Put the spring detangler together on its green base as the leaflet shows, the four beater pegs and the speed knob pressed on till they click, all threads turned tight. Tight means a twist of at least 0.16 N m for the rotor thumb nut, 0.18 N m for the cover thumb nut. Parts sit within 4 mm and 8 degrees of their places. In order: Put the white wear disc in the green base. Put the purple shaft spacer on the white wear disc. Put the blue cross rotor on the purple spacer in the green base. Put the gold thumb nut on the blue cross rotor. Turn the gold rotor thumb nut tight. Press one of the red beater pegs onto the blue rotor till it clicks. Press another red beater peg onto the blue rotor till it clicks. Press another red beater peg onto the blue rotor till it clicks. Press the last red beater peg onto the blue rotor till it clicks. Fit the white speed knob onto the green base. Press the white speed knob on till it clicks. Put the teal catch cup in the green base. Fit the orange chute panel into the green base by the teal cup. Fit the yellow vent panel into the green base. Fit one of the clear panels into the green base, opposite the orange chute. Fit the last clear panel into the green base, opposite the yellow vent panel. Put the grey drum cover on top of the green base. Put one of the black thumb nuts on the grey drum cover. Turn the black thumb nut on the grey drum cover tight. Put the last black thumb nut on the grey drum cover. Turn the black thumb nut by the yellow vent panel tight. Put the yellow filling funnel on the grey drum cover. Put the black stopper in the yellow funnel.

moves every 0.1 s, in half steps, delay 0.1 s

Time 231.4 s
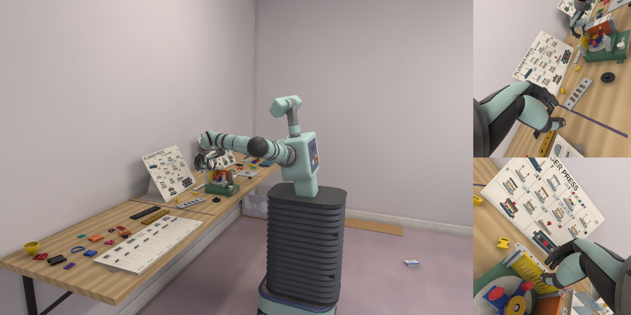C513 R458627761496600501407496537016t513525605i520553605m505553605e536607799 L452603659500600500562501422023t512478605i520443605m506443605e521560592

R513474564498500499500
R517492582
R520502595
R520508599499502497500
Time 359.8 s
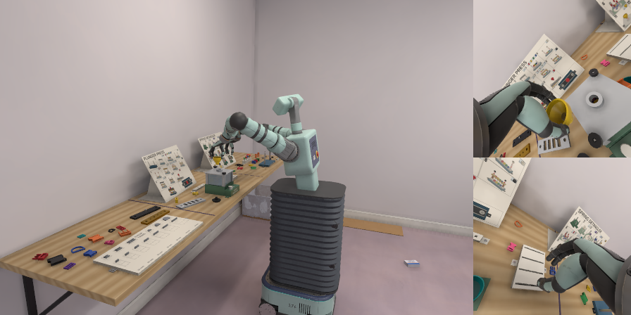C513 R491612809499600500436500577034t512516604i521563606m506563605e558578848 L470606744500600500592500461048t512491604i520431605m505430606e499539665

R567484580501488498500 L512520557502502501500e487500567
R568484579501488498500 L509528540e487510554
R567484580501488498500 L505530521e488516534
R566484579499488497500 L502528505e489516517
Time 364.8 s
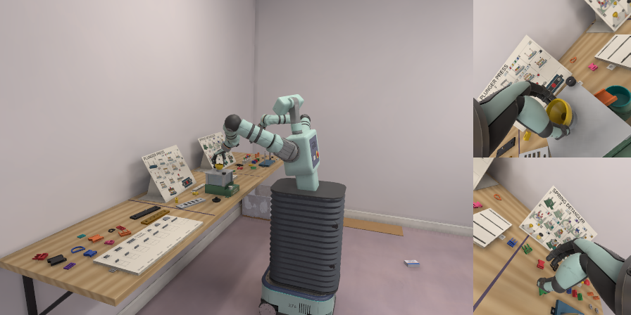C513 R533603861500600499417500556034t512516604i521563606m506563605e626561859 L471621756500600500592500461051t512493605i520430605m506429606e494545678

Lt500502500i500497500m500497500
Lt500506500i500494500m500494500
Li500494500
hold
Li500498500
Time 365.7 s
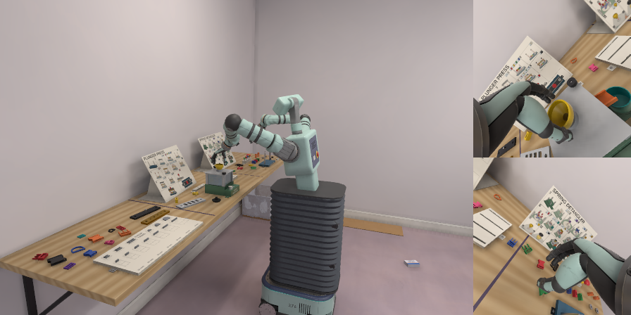C513 R532603861500600499417500556034t512516604i521563606m506563605e626560859 L471617756500600500592500461064t513499605i520423605m506423606e495543677

L501448471500512500500t500498500i500502500m500502500
L500470455500522500500t500492500i500508500m500508500
L499496439500528500500t500489500i500512500m500512500
L496514431500532500500t500489500i500512500m500512500
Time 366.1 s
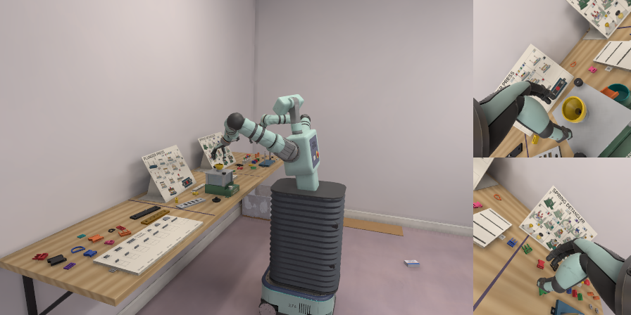C513 R533603861500600499417500556034t512516604i521563606m506563605e626560859 L471610749500600500586500450056t513495605i520427605m506427606e497542668

L497522429500534500500t500489500i500510500e514530418
L498524428500534500500t500497500i500505500m500506500e521530421
L500524428500534500500t500497500i500503500e526530426
L500528428501534498500t500497500
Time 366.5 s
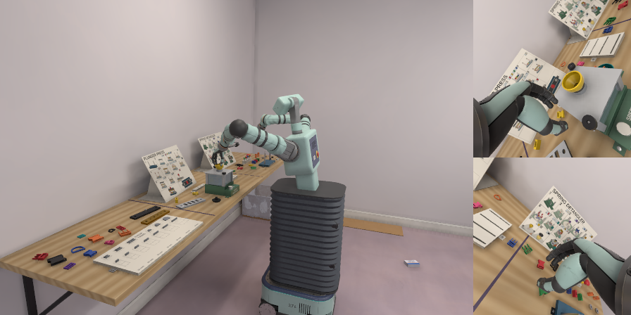C513 R533603861500600499417500556034t512516604i521563606m506563605e626560859 L470616733499600500571500429035t513485605i520438605m506438606e500548649

L497530429501534498500t500496499i500503499m500502499
L497540429500534500500t500499500i500501500m500501500
L498552432500532500500t500499500
L498566441498528499500
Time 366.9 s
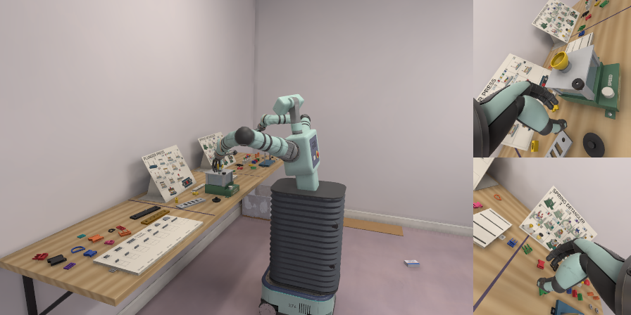C513 R533603861500600499417500556034t512516604i521563606m506563605e626561859 L470624718500600501551501414030t513483604i520440605m506440605e507555634

L498576454497522501500
L501574471499514502500
L501564485500508500500
L503546495
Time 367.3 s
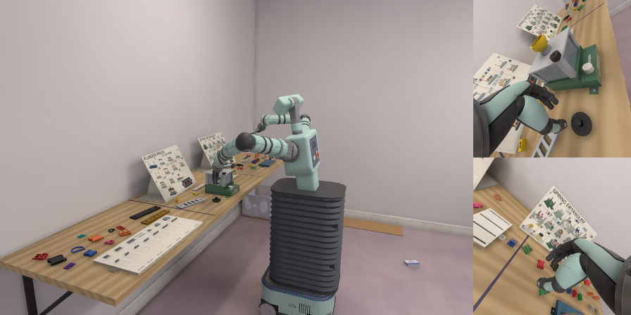C513 R532603861500600499417500556034t512516604i521563606m506563605e626561859 L469640710500600500538500408030t513482605i520440605m506440606e508561631

L503530499
L503514499e489500513
hold
hold
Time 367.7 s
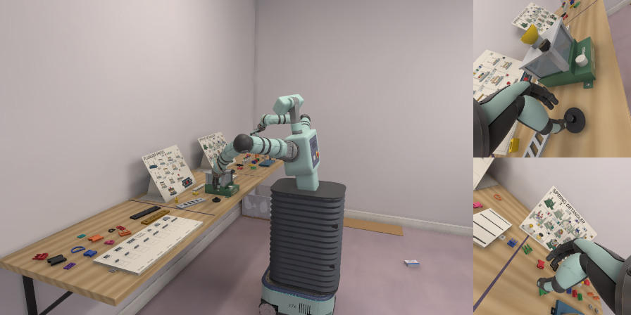C513 R532603861500600499417500556034t512516604i521563606m506563605e626561859 L469646709500600500537500407030t513482605i520440605m506440606e506564632

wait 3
L502496501
hold
L502498501
hold
hold
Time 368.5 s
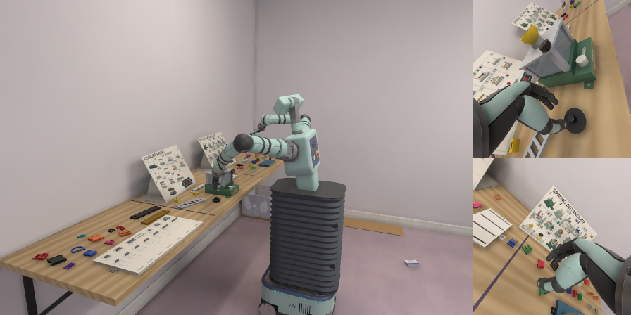C513 R533603861500600499417500556034t512516604i521563606m506563605e626561859 L469646710500600500537500407030t513482605i520440605m506440606e506563633

L503514499
L502534501
L502546501
L503550499
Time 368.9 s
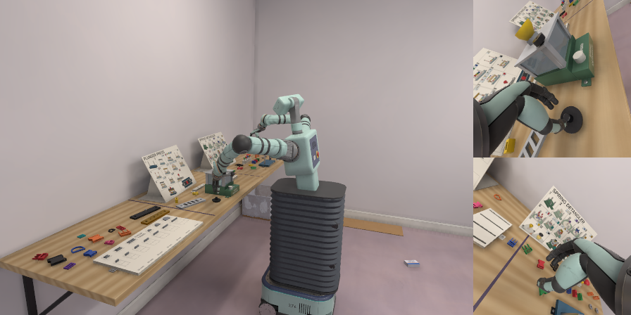C513 R533603861500600499417500556034t512516604i521563606m506563605e626561859 L469652710500600500537500407030t513482605i520440605m506440606e504565634

L503540499
L503526499
L503510499
hold
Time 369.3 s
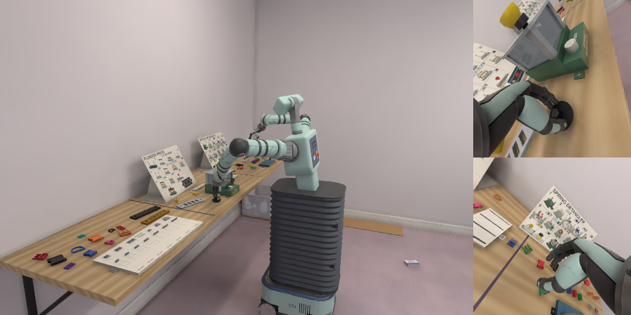C513 R532603861500600499417500556034t512516604i521563606m506563605e626561859 L469660710500600500537500407030t513482605i520440605m506440606e501569637

hold
Lt500495500i500506500m500506500
hold
Lt500495500i500506500m500506500
Lt500495500i500506500m500506500
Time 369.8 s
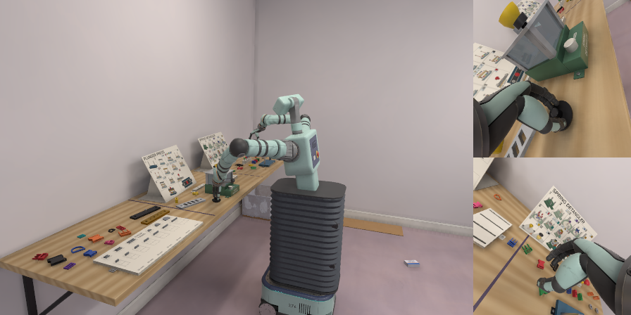C513 R533603861500600499417500556034t512516604i521563606m506563605e626561859 L469660710500600500537500407023t513479605i520444606m506444606e501569637

Li500506500m500506500
Lt499496500i500506500m500506500
Lt499495500i500506500m500506500
Lt499500500i500506500m500501499
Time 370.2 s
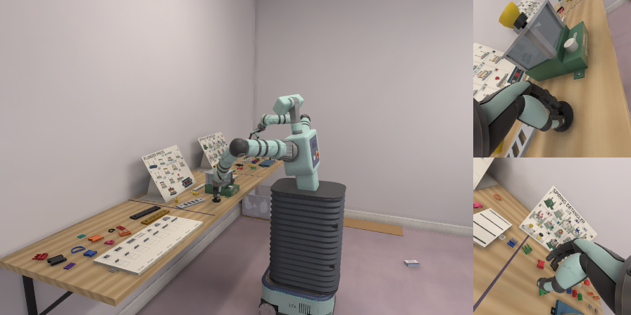C513 R533603861500600499417500556034t512516604i521563606m506563605e626561859 L469660710500600500537500407013t513475605i520450606m506450606e501569637

Li500507500
Lt500494498i499502499m499505498
Lt501489497i499502498m499506498
Lt501490498i499499499
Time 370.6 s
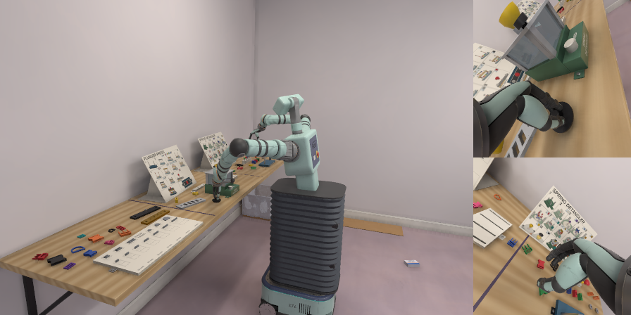C513 R533603861500600499417500556034t512516604i521563606m506563605e626561859 L469660710500600500537500407010t512476605i521456606m506451606e501569637

Lt501491498i499500498
Lt501492498
Lt500493498i499502499
hold
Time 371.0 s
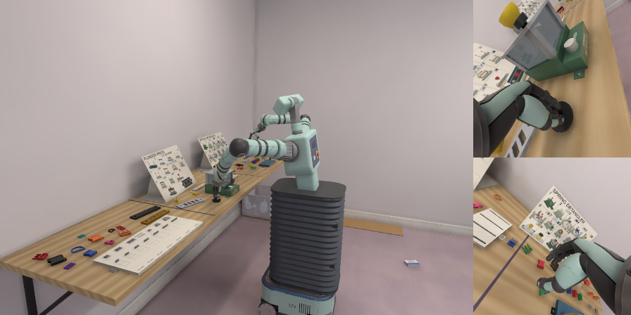C513 R533603861500600499417500556034t512516604i521563606m506563605e626561859 L469660710500600500537500407009t513474605i520454605m505451606e501569637

hold
L503486499
L503468499
L502448501
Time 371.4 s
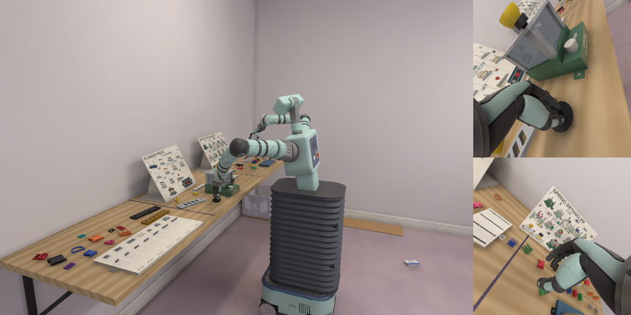C513 R532603861500600499417500556034t512516604i521563606m506563605e626561859 L469659710500600500537500407009t513474605i520454605m505451606e501569636

L502430501
L502410501
L504400506t499492498i500503499
L505398522t499491498
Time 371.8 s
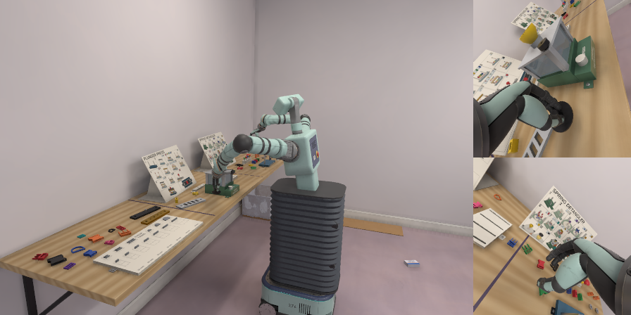C513 R533603861500600499417500556034t512516604i521563606m506563605e626561859 L469644710500600500537500407009t513474605i520454605m505451606e506563632

L504404542t499490497m500506498e499468515
L505418563i499503499e482464536
L506430577t499492498m500506498
L506440586t499494498i499502499m500506497
